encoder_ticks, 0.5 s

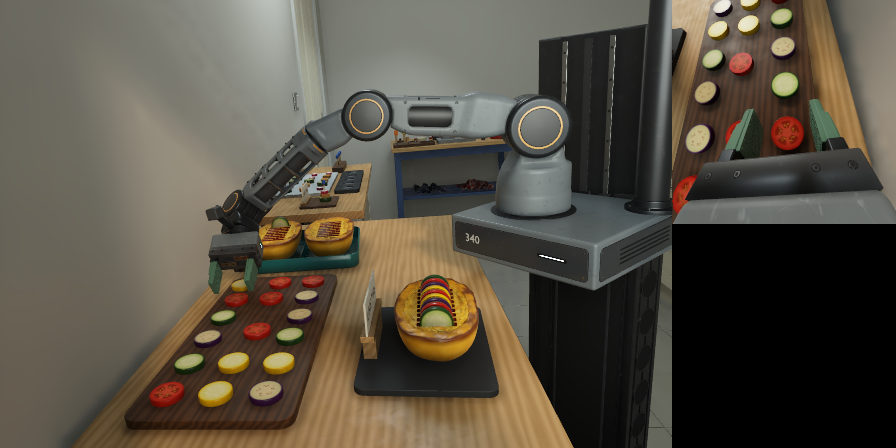R joints 43 75 53 60 74 55, 596 -281 908, 51 66 -55, 79 -61 -1, 58. Torso joints 578. Base. Camera 902 586 1253, -52 -81 -27, -82 56 -10
2534,2900,2653,2734,2889,2677,58,578,0,0,2048

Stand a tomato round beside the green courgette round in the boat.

2537,2916,2647,2734,2885,2667,55,578,0,0,2048
